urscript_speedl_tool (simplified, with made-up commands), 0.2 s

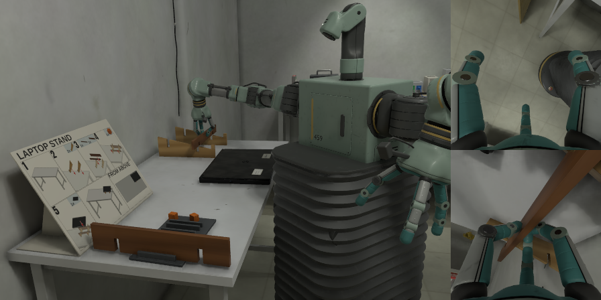R -121 413 1798, 6 96 26, -96 -2 27, 5, tips 0 -15 145, 6 7 143, -3 6 144. L 304 324 642, -34 94 -3, -62 -20 76, 142, tips 0 82 147, 70 -41 147, -71 -41 146. Base. Camera 1245, -1 27 96, 100 5 0

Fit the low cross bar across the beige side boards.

right: speedl(in_tool([0.015, -0.001, 0.049, 0.00, 0.00, 0.00]), a=5)
right: rq_move(178)
right: set_thumb([0.000, 0.000, 0.000])
right: set_index([0.000, 0.000, 0.000])
right: set_middle([0.000, 0.000, 0.000])
left: speedl(in_tool([0.000, 0.000, 0.000, 0.00, 0.00, 0.00]), a=5)
left: rq_move(0)
left: set_thumb([0.000, 0.000, 0.000])
left: set_index([0.000, 0.000, 0.000])
left: set_middle([0.000, 0.000, 0.000])
set_base([0.000, 0.000, 0.00])
